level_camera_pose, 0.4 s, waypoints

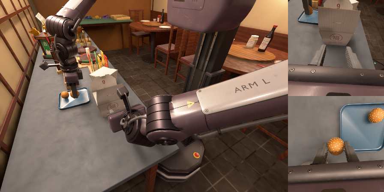R -329 380 504, -12 99 -5, -48 -1 88, 38. L -86 341 349, -42 47 78, 88 0 48, 46. Base. Camera 1237, 1 61 79, 100 -2 0
R418595376488599495452499588038 L478585337458547578588500548046 B500500500

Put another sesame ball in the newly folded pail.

R443585367495600502453496588036 L479585337458547578588500548046
